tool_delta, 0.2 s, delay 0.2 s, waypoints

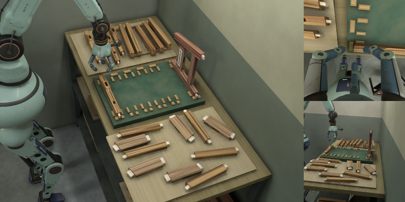R -155 1200 1365, 1 100 2, -6 2 -100, 51, tips 0 -34 147, 29 17 146, -29 17 146. Base. Camera 1315, 5 72 69, 100 -7 0

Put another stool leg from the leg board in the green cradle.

R461385504501498378499t500500500i500500500m500500500 B499500500
